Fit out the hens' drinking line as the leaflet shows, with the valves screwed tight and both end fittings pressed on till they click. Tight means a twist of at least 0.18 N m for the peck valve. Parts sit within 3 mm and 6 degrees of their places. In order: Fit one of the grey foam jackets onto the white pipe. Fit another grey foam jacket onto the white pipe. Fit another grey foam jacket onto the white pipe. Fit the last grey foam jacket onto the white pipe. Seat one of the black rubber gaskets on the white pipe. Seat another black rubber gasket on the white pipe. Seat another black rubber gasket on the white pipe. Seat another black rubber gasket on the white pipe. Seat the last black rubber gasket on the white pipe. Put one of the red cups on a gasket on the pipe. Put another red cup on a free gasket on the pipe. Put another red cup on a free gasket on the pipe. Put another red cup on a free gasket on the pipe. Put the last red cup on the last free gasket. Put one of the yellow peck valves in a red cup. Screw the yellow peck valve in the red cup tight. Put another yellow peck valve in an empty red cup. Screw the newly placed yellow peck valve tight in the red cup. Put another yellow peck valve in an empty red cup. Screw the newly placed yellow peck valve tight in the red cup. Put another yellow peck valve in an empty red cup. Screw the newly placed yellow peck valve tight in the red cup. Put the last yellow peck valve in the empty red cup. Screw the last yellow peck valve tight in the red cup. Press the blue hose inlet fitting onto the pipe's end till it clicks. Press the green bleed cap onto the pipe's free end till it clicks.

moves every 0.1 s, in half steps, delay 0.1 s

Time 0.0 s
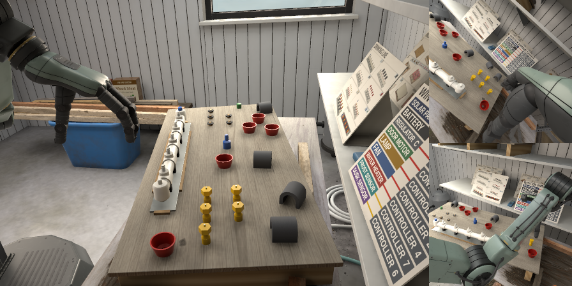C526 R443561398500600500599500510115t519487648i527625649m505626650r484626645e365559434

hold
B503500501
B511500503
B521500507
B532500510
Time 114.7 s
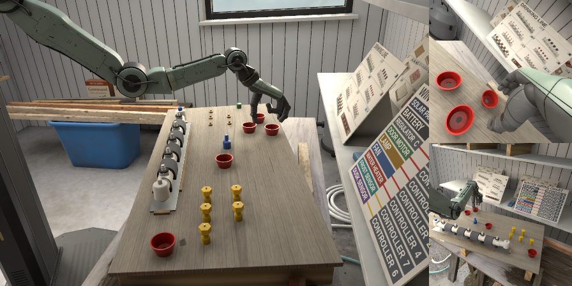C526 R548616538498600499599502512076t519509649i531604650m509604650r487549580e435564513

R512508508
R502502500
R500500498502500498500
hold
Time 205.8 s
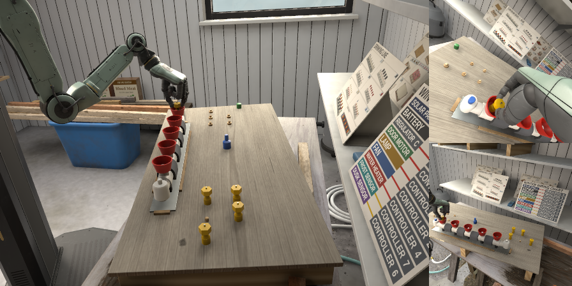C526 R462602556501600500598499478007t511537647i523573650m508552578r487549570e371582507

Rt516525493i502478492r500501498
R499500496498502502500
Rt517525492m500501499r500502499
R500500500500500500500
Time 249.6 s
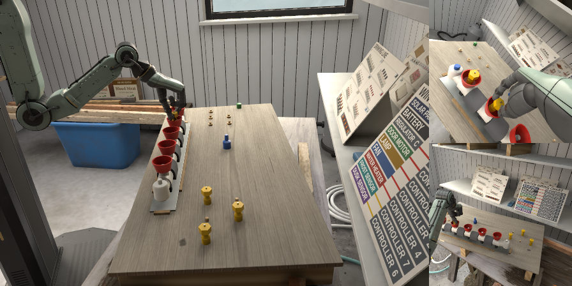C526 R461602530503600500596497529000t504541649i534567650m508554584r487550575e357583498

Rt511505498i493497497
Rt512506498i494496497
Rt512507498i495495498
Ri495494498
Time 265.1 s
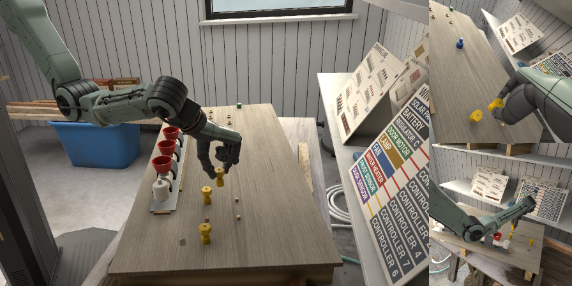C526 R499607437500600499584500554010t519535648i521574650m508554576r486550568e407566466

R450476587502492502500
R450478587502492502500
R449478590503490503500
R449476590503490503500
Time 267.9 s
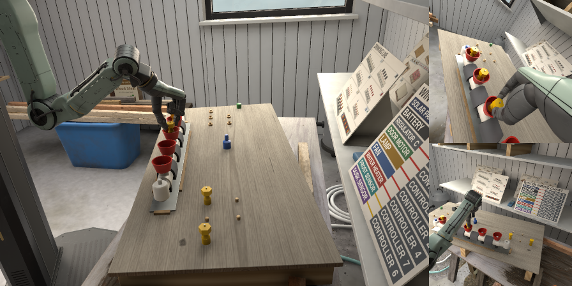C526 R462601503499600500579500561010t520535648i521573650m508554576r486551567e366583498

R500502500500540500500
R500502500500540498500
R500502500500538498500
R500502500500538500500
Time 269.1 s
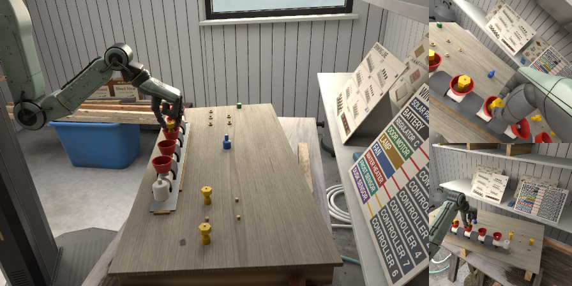C526 R461601503500600500600500502010t520535649i521574650m508554576r486551567e355583499

Rt500502499i500499499m500500502r500500502
Rt500495500i500505500m500500503r500499503
Rt497496500i502504500m500500503r500499503
Rt491499500i508501500m500500503r500499502
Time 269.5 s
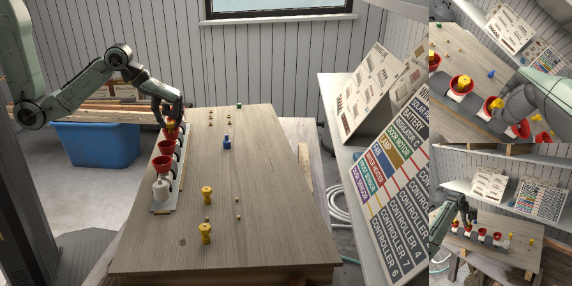C526 R461601503500600500600500502014t520532648i521577650m508554578r486551570e355583499

Rt486504500i514496500r500500502
Rt486508500i514493500m500500502r500500502
Rt492508500i508492500m500500502
Rt499508500i500492499r500500501
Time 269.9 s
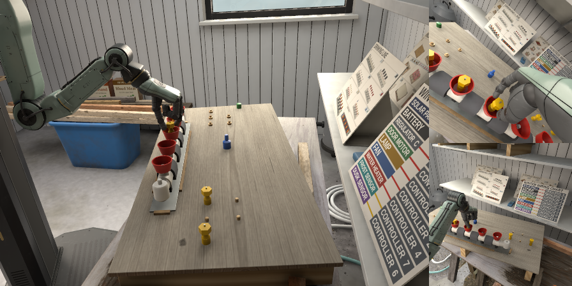C526 R461601503500600500600500502008t504536649i537572651m508554581r486550572e355583499

Rt505509499i495491498r500500501
Rt507509499i494491498m500500501
Rt508505500i495493498
Rt509504500i496494498m500500501r500500501
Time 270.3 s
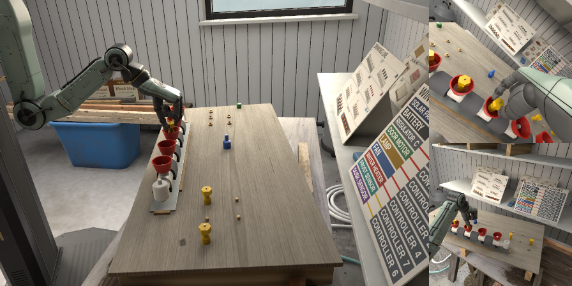C526 R461601503500600500600500502000t505541649i535568651m508554583r486550573e355583499

Rt509504499i495494497
Rt509505499i494495497
Rt510505498i493495497
Rt511506498i494494497m500500501
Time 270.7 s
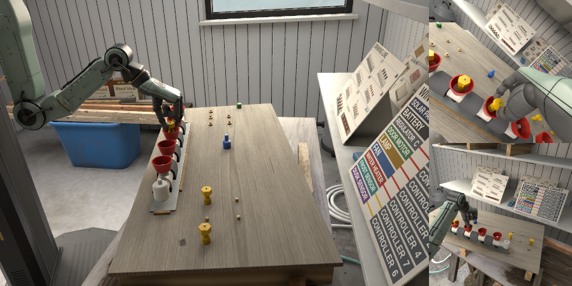C526 R462601503500600500600500502006t509538649i531571651m508554583r486550574e355583499

Rt511507498i494493497
Rt510508498i495492498
Rt508509498
Rt503499500i498501500
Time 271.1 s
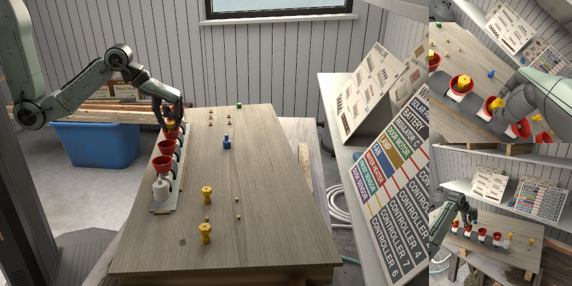C526 R462601503500600500600500502010t518534649i522574651m508554584r486550574e355583499

Rt502496499i500504499
Rt500496499i501504499
Rt495498500i506502500
Rt488503500i512498500
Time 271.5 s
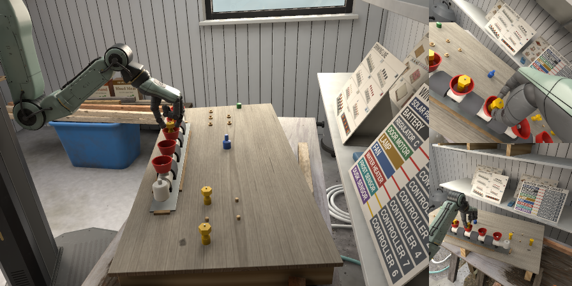C526 R461601503500600500600500502016t519531648i522577650m508554584r486550574e355583499

Rt485507500i514494500
Rt488509500i510492500
Rt496508500i503492500
Rt504509500i497491499
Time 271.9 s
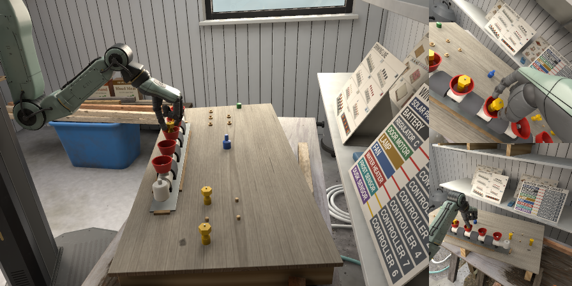C526 R461601503500600500600500502006t503538649i538571650m508554584r486550574e355583499

Rt507509499i494490498
Rt508506500i495493498
Rt508505500i496494498
Rt509504499i496495497
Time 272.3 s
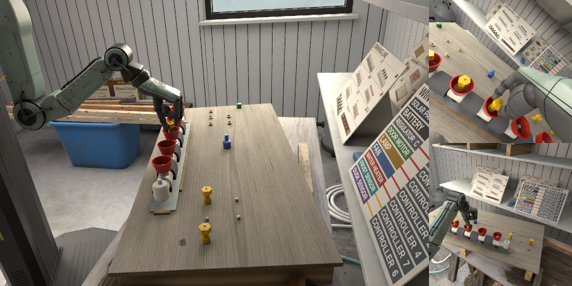C526 R462601503500600500600500502001t505541649i535568651m508554584r486550574e355583499

Rt509504499i494495497
Rt510505498i493495497
Rt511505498i493494497
Rt511506498i494493497
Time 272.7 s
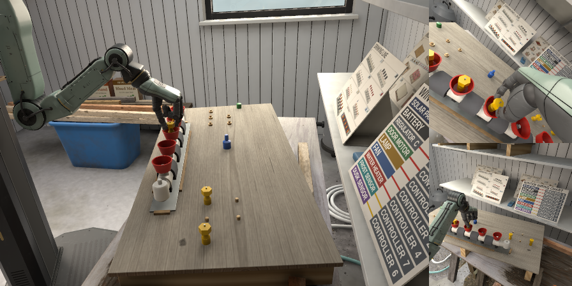C526 R462601503500600500600500502007t511537649i529572651m508554584r486550574e355583499

Rt511508498i495492497
Ri496492498
Rt504500500i497501500
Rt502497500i499503500
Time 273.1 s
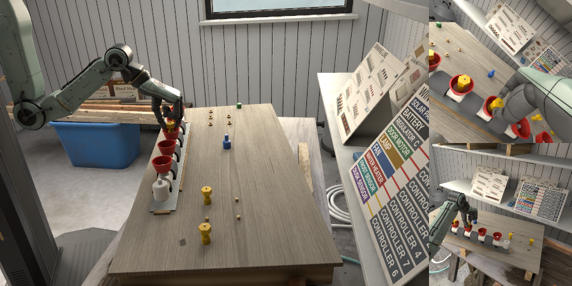C526 R461601503500600500600500502011t518534649i521574651m508554584r486550574e355583499

Rt501496499i500504499
Rt497497499i504503499
Rt491501500i510500500
Rt485506500i514495500
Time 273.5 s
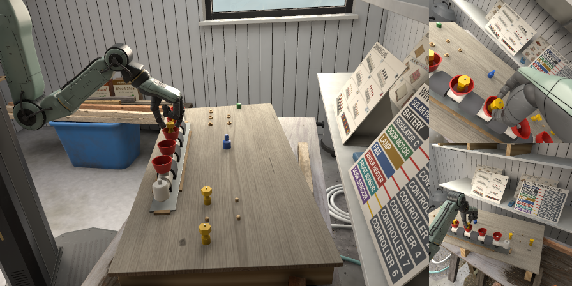C526 R461601503500600500600500502016t517530648i524578650m508554584r486550574e355583499

Rt486509500i513492500
Rt493508500i506492500
Rt501508500i499492499
Rt507509499i495491498
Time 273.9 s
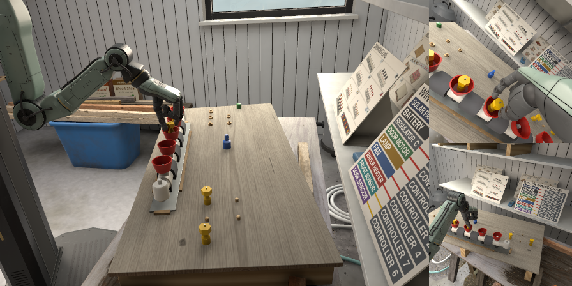C526 R461601503500600500600500502003t503539649i538569650m508554584r486550574e355583499

Rt507508499i494491498
Rt508505500i496494499
Rt508504500i495495498
Rt510504499i495495497
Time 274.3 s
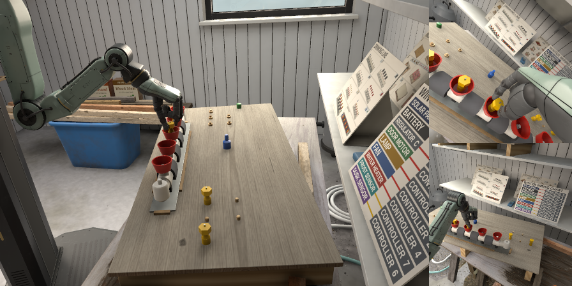C526 R462601503500600500600500502001t506541649i535568651m508554584r486550574e355583499

R500502500t510504498i494495497
Rt511505498i494495497
Rt511506498i493494497
Rt511507498i494493497
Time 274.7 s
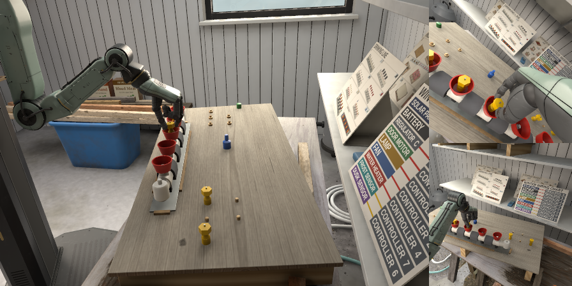C526 R462601503500600500600500502007t512536649i528572650m508554584r486550574e355583499

Rt510508498i495492498
Ri498492498
Rt503499500i498502500
Rt502496500i500505500
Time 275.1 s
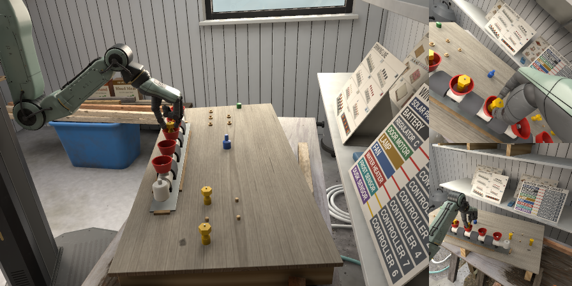C526 R462601503500600500600500502011t519534649i521574651m508554584r486550574e355583499

Rt500497500i502504500
Rt493499500i507501500
Rt486504500i512497500
Rt485508500i514493500
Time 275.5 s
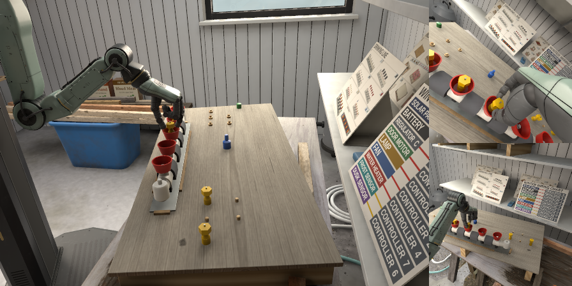C526 R461601503500600500600500502016t515531649i526577651m508554584r486550574e355583499

Rt490509500i509492500
Rt498508499i502492499
Rt505509499i496491498
Rt508509499i495491498
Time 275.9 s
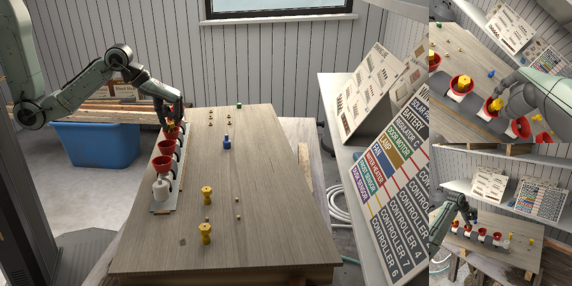C526 R462601503500600500600500502000t503541649i537568650m508554584r486550574e355583499

Rt508505500i495494498
Rt508504500
Rt509504499i495495497
Rt510504499i495495498
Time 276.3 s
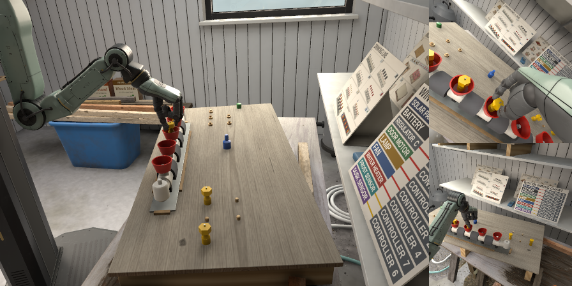C526 R462601503500600500600500502002t506540649i534568651m508554584r486550574e355583499

Rt511504498i494495497
Rt511505498i493494497
Rt511507498i493494497
Rt511508498i495493498
